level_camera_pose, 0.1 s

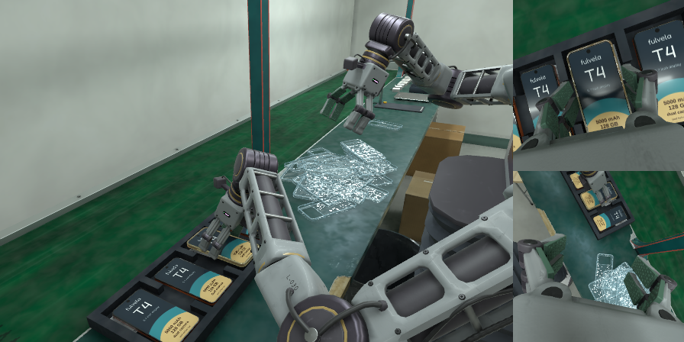R 198 268 833, -47 87 -15, -30 0 95, 104. L -99 512 702, -39 90 20, 49 2 87, 81. Camera 565, -1 43 90, 100 2 0
R549567458453587485470500595104 L475628425461590520549502587081

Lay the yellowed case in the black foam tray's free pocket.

L475630425461590520549502587068
